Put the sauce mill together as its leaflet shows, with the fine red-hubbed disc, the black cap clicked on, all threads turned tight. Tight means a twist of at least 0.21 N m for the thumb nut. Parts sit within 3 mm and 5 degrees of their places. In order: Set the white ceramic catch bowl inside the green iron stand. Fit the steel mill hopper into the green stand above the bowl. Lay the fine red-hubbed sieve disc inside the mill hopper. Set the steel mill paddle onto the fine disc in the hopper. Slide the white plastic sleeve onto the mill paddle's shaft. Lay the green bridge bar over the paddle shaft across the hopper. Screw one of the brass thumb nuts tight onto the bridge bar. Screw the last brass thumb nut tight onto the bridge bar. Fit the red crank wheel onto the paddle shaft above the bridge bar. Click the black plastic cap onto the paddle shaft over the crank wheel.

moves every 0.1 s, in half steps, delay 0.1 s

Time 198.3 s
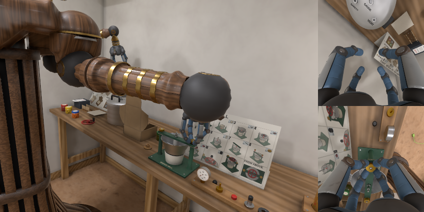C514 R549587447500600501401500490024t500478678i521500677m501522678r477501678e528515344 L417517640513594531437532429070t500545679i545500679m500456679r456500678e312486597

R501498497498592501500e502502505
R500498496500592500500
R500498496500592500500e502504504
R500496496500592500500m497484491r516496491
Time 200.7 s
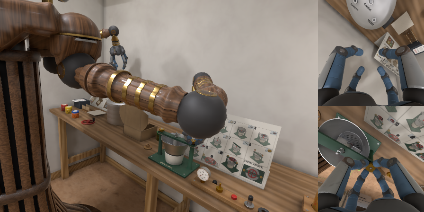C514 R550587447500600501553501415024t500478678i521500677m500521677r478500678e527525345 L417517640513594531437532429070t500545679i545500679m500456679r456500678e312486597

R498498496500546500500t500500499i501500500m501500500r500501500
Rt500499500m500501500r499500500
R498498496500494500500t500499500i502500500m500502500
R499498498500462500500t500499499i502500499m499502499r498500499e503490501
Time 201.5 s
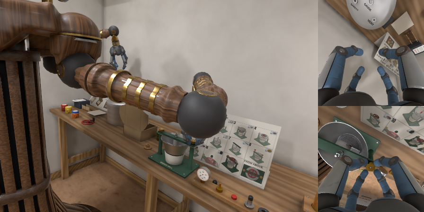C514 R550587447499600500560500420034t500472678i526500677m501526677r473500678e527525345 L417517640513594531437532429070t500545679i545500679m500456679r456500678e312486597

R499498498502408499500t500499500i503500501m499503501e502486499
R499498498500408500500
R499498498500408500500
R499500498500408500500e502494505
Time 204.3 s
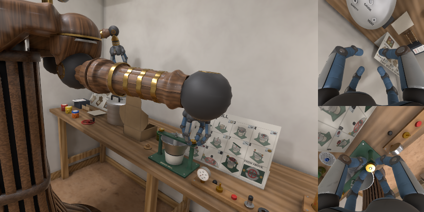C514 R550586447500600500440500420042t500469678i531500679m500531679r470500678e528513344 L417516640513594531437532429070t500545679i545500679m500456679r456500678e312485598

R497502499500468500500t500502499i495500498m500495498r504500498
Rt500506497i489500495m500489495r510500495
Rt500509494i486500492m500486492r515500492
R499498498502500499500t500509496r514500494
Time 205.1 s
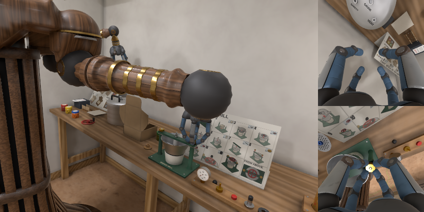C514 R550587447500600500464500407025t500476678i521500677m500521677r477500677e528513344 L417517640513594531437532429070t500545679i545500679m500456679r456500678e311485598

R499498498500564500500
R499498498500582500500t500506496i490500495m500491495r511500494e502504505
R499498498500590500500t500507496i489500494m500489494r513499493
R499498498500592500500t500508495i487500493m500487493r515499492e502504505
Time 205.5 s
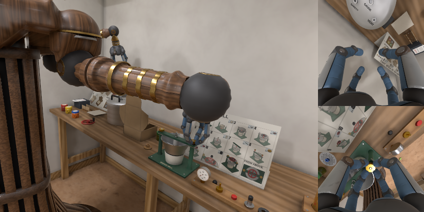C514 R550587447500600500426500432025t500477677i521500677m500521677r477500677e528515344 L417517640513594531437532429070t500545679i545500679m500456679r456500678e311485598

R501496497500592500500t500508496
R501496497500592500500i487499493
R501496497500592500500e502504505
R501496497500592500500
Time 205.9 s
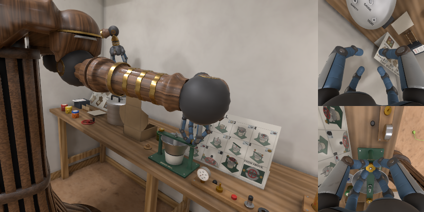C514 R549587447500600501400500497024t500477677i521501677m500521677r478500677e527517344 L417517640513594531437532429070t500545679i545500679m500456679r456500678e311485598

R501496497500592500500
R501496497498592501500e503508507
R501496497497592499500
R501498497499592498500e503504507
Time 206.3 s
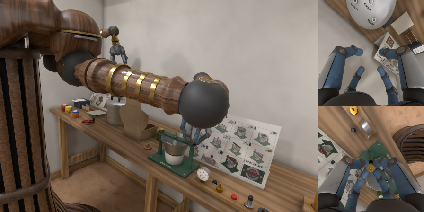C514 R549587447499600500422499563024t500477677i521501677m500521677r478501677e527519344 L417517640513594531437532429070t500545679i545500679m500456679r456500678e311485598

R500496496500592500500
R502496495500592500500
R502498495500592500500e501506502
R500496496500592500500
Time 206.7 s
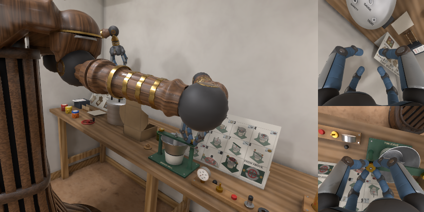C514 R549587447500600500482500598024t500478677i521501677m500521677r478501677e527521345 L417517640513594531437532429070t500545679i545500679m500456679r456500678e311485598

R500496496500592500500t500507497
R500498496498592501500m499487493e502510505
R500498496498592501500
R500498496500592500500
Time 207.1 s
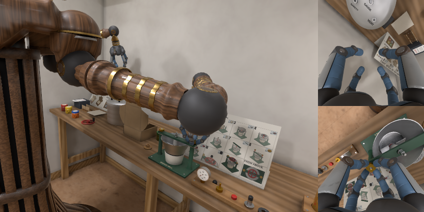C514 R550587447500600500550500587024t500478677i522501677m500521677r478500677e527523345 L417517640513594531437532429070t500545679i545500679m500456679r456500678e311485598

R499498494500592500500e499514503
R499498494500592500500
R499498494500592500500e500510504
R498498496500592500500
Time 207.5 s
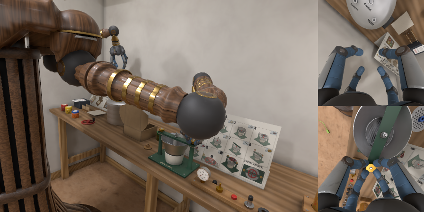C514 R550587447500600500594500533024t500477677i522500677m500521677r479500677e527526345 L417517640513594531437532429070t500545679i545500679m500456679r456500678e311485598

R498498496500592500500
R498498496500590500500i486500492r513501493e502514508
R498498496500590500500
R498498496500592500500e501512506
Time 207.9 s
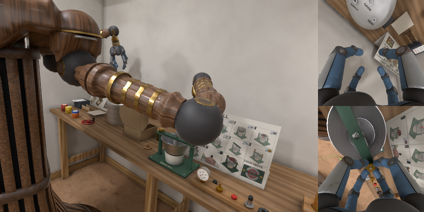C514 R550587447500600500593500464024t500477677i522500677m500521676r479500677e526530345 L417517640513594531437532429070t500545679i545500679m500456679r456500678e311485598

R498498496498592501500
R498498496498592501500
R498498496500588500500t500506497i489500495m499491496r510501495e499518507
R498498496499564498500t500502499i496500498m500497498r504500498
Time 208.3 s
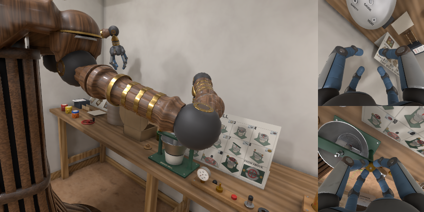C514 R550587447499600500547500412024t500477677i522500677m500521676r478500677e526534346 L417517640513594531437532429070t500545679i545500679m500456679r456500678e311485598

R498498496499534498500t500499500i501500500m500501500r499500500
R499498498500506500500t500499500i501500500
R499498498500482500500t500498500i502500500m500502500r499500500
R499498498500450500500t500498500i502500500m500502500r498500500e504486500
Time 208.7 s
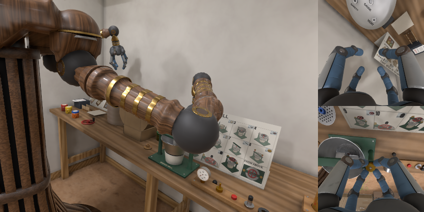C514 R550587447500600500518500402027t500475678i523500677m500522677r477500677e526535347 L417517640513594531437532429070t500545679i545500679m500456679r456500678e311485598

R499498498500422500500t500497500i503500500m500504500r496500500
R499498498500408500500t500497500i504500500m500505500r496500500e506476499
R497500499500406500500t500497500i505500501m500506501r495500501
R497498499500408500500t500497501m500505502r496500501
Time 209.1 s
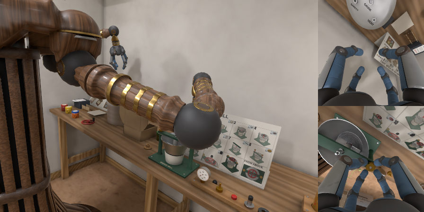C514 R550587447500600500565500424033t500472678i526500677m500525677r474500677e526531346 L417517640513594531437532429070t500545679i545500679m500456679r456500678e311485598

R499498498500408500500i503500501m500504502r497500501e503486503
R499498498500408500500i502500501r498500501e504480498
R499500498501408502500
R499498498501408502500e503488503
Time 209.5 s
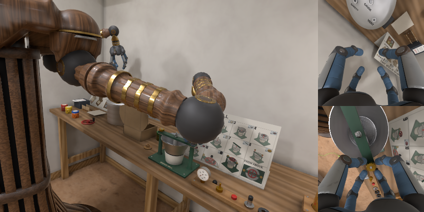C514 R550587447500600500600500495041t500469679i530500678m500530679r470500678e527527345 L417517640513594531437532429070t500545679i545500679m500456679r456500678e311485598

R499498498502408499500
R499498498502408499500e503484501
R497500499500408500500
R499498498500408500500
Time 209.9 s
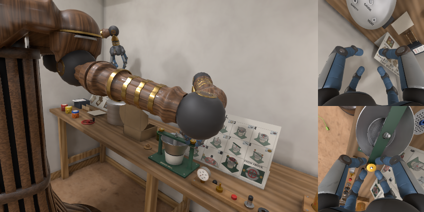C514 R550587447500600500584500554042t500469679i531500679m500531679r469500679e527525345 L417517640513594531437532429070t500545679i545500679m500456679r456500678e311485598

R499498498500408500500e504488505
R499498498500408500500
R497498499500408500500e504486505
R499498498500408500500
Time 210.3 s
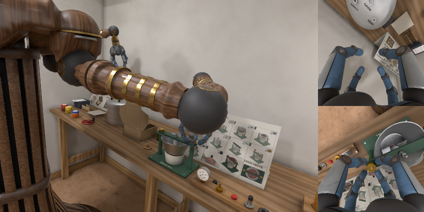C514 R550587447500600500528500596042t500469679i531500679m500531679r469500679e527522345 L417517640513594531437532429070t500545679i545500679m500456679r456500678e311485598

R499498498502408499500e502484499
R499500498502408499500
R499498498500408500500
R499498498500408500500
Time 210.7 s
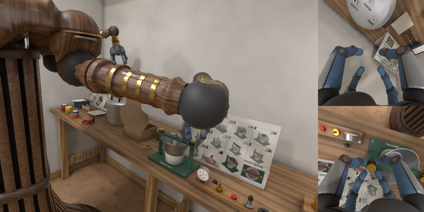C514 R550587447500600500458500591042t500469679i531500679m500531679r469500679e527519344 L417517640513594531437532429070t500545679i545500679m500456679r456500678e311485598

R499500498500408500500e503488503
R497500499502408499500
R497498499502408499500
R498498496500408500500e503488501
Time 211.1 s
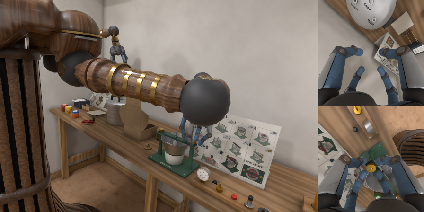C514 R550587447499600500409499541042t500469679i531500679m500531679r469500679e528517344 L417517640513594531437532429070t500545679i545500679m500456679r456500678e311485598

R498498496499408498500
R499498498502408499500
R500498500502408499500e502492504
R499498498500408500500
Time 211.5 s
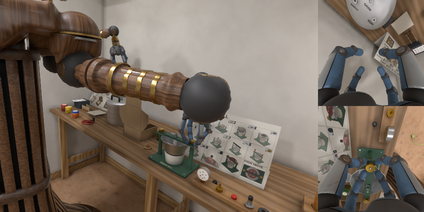C514 R550587447500600500404500472042t500469679i531500679m500531679r469500679e528516344 L417517640513594531437532429070t500545679i545500679m500456679r456500678e312485598

R497498499500408500500
R497500499500414500500t500504500i496500500m500497500r504500500e503496501
R499498498500432500500t500505500i495500500m500496500r505500500
R499498498500454500500t500505500i495500500m500495500
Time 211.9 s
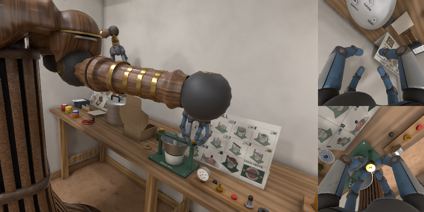C514 R550587447500600500445500417041t500470679i530500679m500530679r470500679e528514345 L417517640513594531437532429070t500545679i545500679m500456679r456500678e311485598

R499498498502478499500t500505500i495500500m500495500r505500500
R498500496502494499500t500505500i495500500m500495500r505500500
Rt500505500i495500500m500495500r505500500
Rt500500499i495500500m500495500r505500500
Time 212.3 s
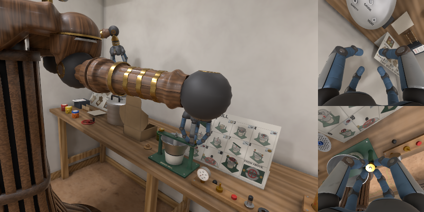C514 R550587447500600500464500407029t500476679i524500679m500525679r476500679e528514344 L417517640513594531437532429070t500545679i545500679m500456679r456500678e312485597

R499500498500508500500t500499499i494500500m500495500r500500499
R499500498500526500500i499500500m500495500
R499500498500550500500t500508497i492500495m500493496r509500495
R499500498500574500500t500516493i481501488m499482489r522499489e503504507
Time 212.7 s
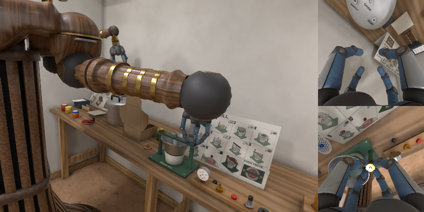C514 R550587447500600500456500410026t500475679i521500680m500521680r476500679e528514344 L417517640513594531437532429070t500545679i545500679m500456679r456500678e312485598

R499498498500588500500t500523487i470501480m499471480r533499480
R499498498500594500500t500524486i468501478m499468477r535499477e502506505
R499498498500594500500i468500478
R499496498500594500500e503504507
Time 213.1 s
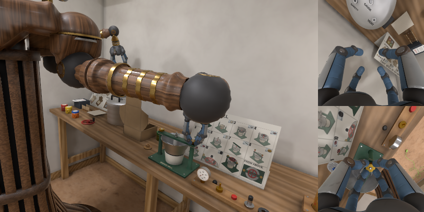C514 R550587447500600500407500463021t500479678i519500678m500520678r478501678e528516344 L417517640513594531437532429070t500545679i545500679m500456679r456500678e312485597

R499496498500596500500
R499496498500594500500r534498478e503500507
R501496497500594500500
R501496497498594501500
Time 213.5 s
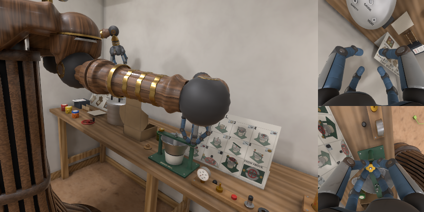C514 R549587447500600501403500525021t500479678i519500678m500520678r478501678e528517344 L417517640513594531437532429070t500545679i545500679m500456679r456500678e312485597

R501496497498596501500e504506509
R501496497500596500500m498467477r534497478
R501496497500594500500e502504505
R501496497500594500500
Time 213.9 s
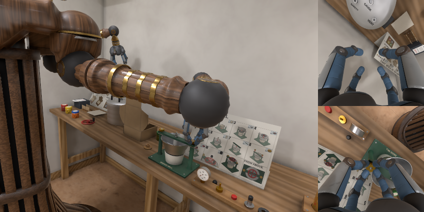C514 R549587447500600500445499583021t500480678i519501678m501520678r478501678e527519344 L417517640513594531437532429070t500545679i545500679m500456679r456500678e311485598

R503496497500594500500e503502507
R503496497500594500500
R502496495500582500500
R502496495500566500500e502502505
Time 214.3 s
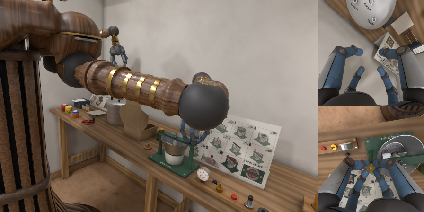C514 R549587447500600501514500599021t500480678i519501678m501520678r479501678e527520344 L417517640513594531437532429070t500545679i545500679m500456679r456500678e312485597

R502496495498556501500
R502496495500554500500
R502496495500554500500
R502496495500554500500e502500504
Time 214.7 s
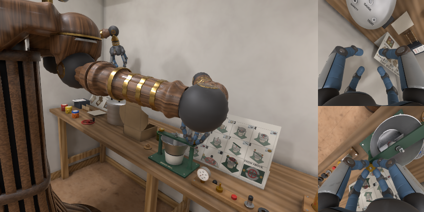C514 R549587447500600500557500582021t500479678i519500678m501520678r479501678e527522345 L417517640513594531437532429070t500545679i545500679m500456679r456500678e312486597

R502496495500554500500t500521487i468500478m497466476r533496478
R501496493500554500500
R501496493500556500500
R501496493497556499500
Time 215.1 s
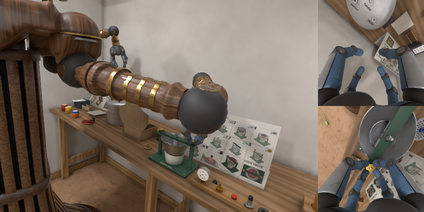C514 R549587447500600501586500552021t500479678i519500678m501520678r479501678e527523345 L417517640513594531437532429070t500545679i545500679m500456679r456500678e311485597

R499496494497554499500e503498503
R499496494500554500500
R499496494500554500500
R499496494500554500500e501504502
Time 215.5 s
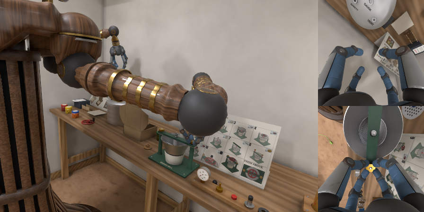C514 R550587447500600500599500512021t500479678i519500678m501520678r479501678e527524345 L417517640513594531437532429070t500545679i545500679m500456679r456500678e312486597

R499496494500554500500
R499496494500556500500
R499496494500556500500t500522487i468502478m496467477r533496479
R498496495500554500500e502500504
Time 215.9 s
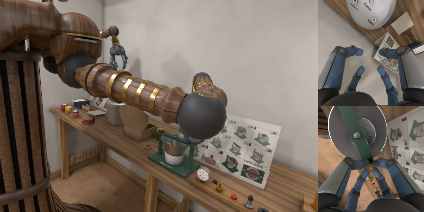C514 R550587447500600500595500470021t500479678i519499678m501519678r479501678e527526345 L417517640513594531437532429070t500545679i545500679m500456679r456500678e312486597

R498496495500554500500
R498496495500556500500
R498496495500556500500m493467477r532494480
R498496496497556499500i467505478e503502503
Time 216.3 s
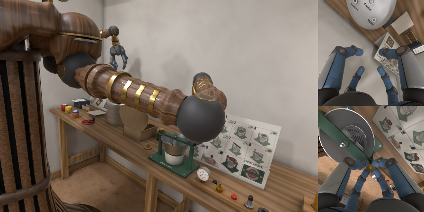C514 R550587447500600501575501434021t500479678i520498678m503519678r479502678e527528345 L417517640513594531437532429070t500545679i545500679m500456679r456500678e312486597

R498496496497556499500
R498496496500556500500i467506477m491468477r532492479
R500496496500558500500i466508477r531490479
R500496496500556500500i467509477m488467477r531488479e502500504
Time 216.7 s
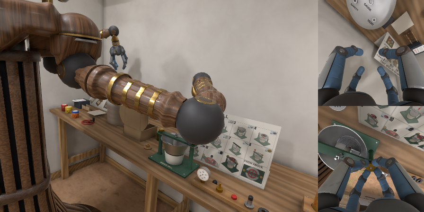C514 R550587447500600501542501409021t500478679i520496679m505519678r480504678e527529345 L417517640513594531437532429070t500545679i545500679m500456679r456500678e312486597

R498496496498538501500t500523486i467512478m487468477r531485479
R497496497497516499500i469515478m485469477r532482478
R497496497499504498500i469517478m484470478r532480478
Rt501522487i470518479m483470478r532479478
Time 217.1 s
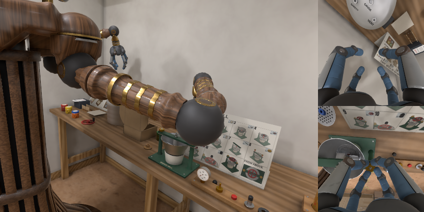C514 R550587447499600500516500401019t500479678i518493678m507518677r479507678e527530346 L417517640513594531437532429070t500545679i545500679m500456679r456500678e312486597

R497498499500500500500t501523487i470519479r532478478
Rt501523486i470520478m482470478r532477477
hold
Rt501523486i470521478m481470478r533477477
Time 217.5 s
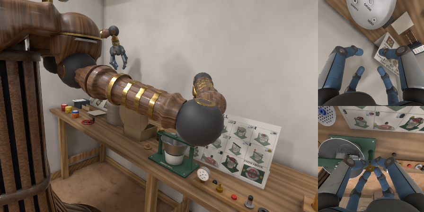C514 R550587447499600501517501401019t500479678i519494678m506518677r479507678e527530346 L417517640513594531437532429070t500545679i545500679m500456679r456500678e312486597

Rt501522487i470519479m483470478r533479478
Rt501511494i485508491m494484491r517489491
Rt500501500i501490501m501500500r500501500
Rt500499500i502490501m500501500r499501500
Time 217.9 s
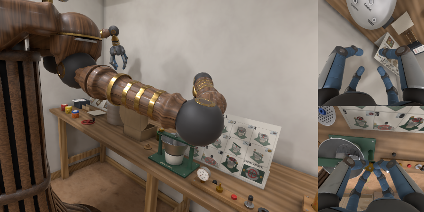C514 R550587447499600501517501401020t500478679i517505677m506518677r479507678e527530345 L417517640513594531437532429070t500545679i545500679m500456679r456500678e312486597

Ri503492501m499502500r498500500
Rt500499499i502496500m499502500r498499500
Rt500497499i503496499m499503499r497499499
Rt500491500i510498500m496511501r491496500
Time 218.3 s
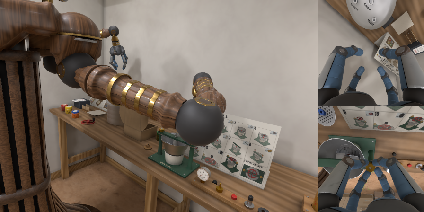C514 R550587447500600500516500401025t500476679i522498679m507520678r476508679e527530346 L417517640513594531437532429070t500545679i545500679m500456679r456500678e312486597

Rt500493500i512501500m495513501r492494500
Ri508503501m494510502r494494501
Ri503504501m496504501
Rm498500500r500498500
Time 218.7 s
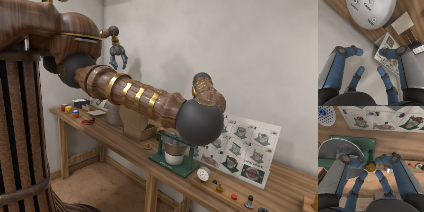C514 R550587447500600500516500401044t500468679i532498679m502532679r469502679e527530346 L417517640513594531437532429070t500545679i545500679m500456679r456500678e312486597

Rm499499500
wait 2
R498486496500502500500
R497468497t500502500i497500500m500497500r502500500
R495446498t500502499i495500498m500496498r504500498e509458505
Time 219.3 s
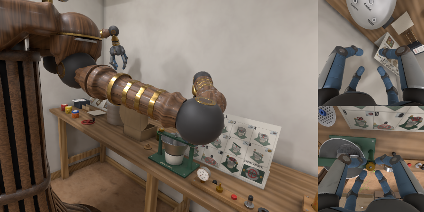C514 R550585447500600500515500401043t500468679i532500679m500531679r469500679e527529346 L417517640513594531437532429070t500545679i545500679m500456679r456500678e312486597

R490428502500498500500t500509496i485500493m500486494r514500494e512418501
R475412512500492500500t500501500i498500499m500498500r501500500e514410511
R455404523500486500500t500505498i491500497m500491497r508500497e517432523
R434418534500480500500t500496503i507500504m500506504r494500504e519450533
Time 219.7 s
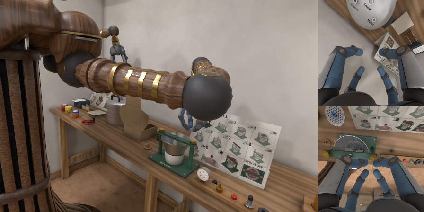C514 R546568449500600500519500402030t500473677i523500676m500524676r476500676e529515346 L417516640513594531437532429070t500545679i545500679m500456679r456500678e312485598

R412440543500474500500t500501500i498500500m500498500r502500500
R399458553501468502500t500497502i507500503m500507503r494500503
R393480555499464503500e531474567
R392496553499462503500e525450570
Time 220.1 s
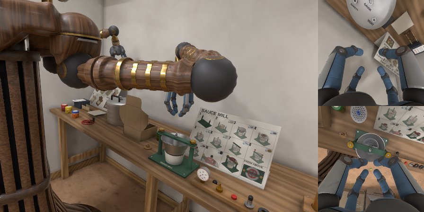C514 R526556459501600500540500408033t500472678i525500678m500526678r474500678e534506355 L417517640513594531437532429070t500545679i545500679m500456679r456500678e312485597

R392506553501462502500e524458577
R391514554501462502500e528486590
R392520556501460502500e529506608
R392526556501460502500e526512615
